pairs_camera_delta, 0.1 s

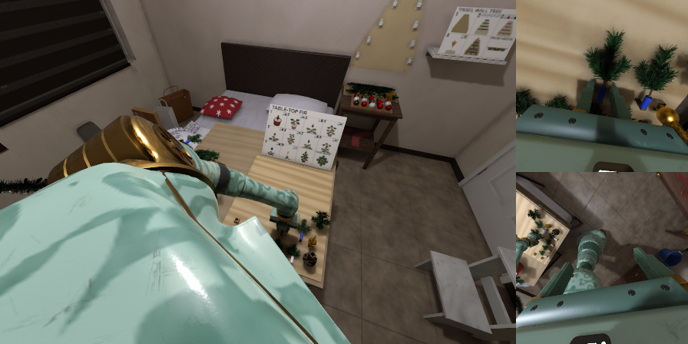R 398 184 63, 0 66 75, 56 62 -55, 110. L 108 246 824, 2 67 74, 94 23 -24, 28. Base. Head 56 49. Camera 819, 0 -66 -75

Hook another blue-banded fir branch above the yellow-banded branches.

R: position x=+0 y=+0 z=+0 | L: position x=+0 y=+0 z=-1 grip=-28
